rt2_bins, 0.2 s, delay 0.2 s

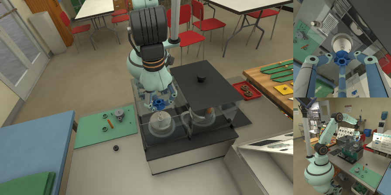R 537 -74 1052, 0 0 -100, 98 21 0, 37, tips 0 -26 146, 22 13 147, -23 14 146. Base. Camera 868 -132 1418, -71 5 -70, 21 97 -15

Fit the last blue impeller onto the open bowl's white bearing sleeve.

0 128 128 114 128 128 128 216 128 128 128 128 128 128 128 128 128 128 128 128
